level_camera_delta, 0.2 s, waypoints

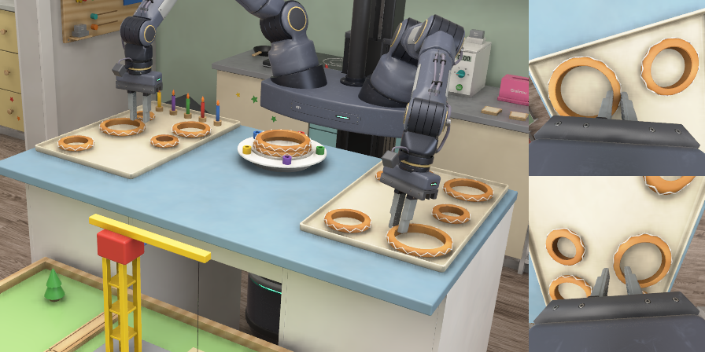R -295 652 1925, 0 100 1, -94 0 35, 27. L 302 680 1400, -14 98 -11, -63 0 77, 14. Base. Camera 704, 2 39 92, 100 -5 0

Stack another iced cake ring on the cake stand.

R500500500500500500500 L500495501499499500494 B500500500
